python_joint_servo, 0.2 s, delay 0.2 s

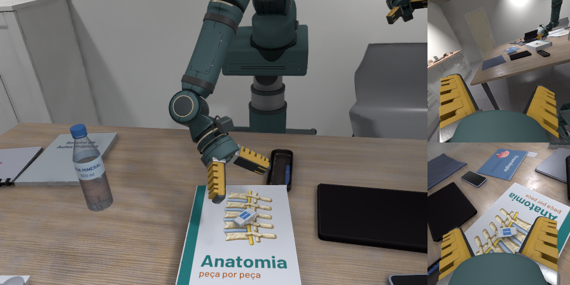R joints 94 48 -14 77 94 58 46, 65 -835 128, 65 -46 -60, -58 -82 0, 87. L joints 22 48 10 105 63 69 5, 534 73 278, 2 -100 -7, -90 1 -44, 87. Torso joints 143. Camera 156 -1362 535, -23 84 -50, 97 23 -7
right.servo_j([1.633, 0.843, -0.247, 1.343, 1.641, 1.006, 0.805])
right.gripper.move(0.087)
left.servo_j([0.376, 0.835, 0.174, 1.827, 1.092, 1.204, 0.083])
left.gripper.move(0.087)
torso.move(0.143)

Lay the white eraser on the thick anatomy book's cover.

right.servo_j([1.632, 0.705, -0.248, 1.532, 1.648, 1.022, 0.739])
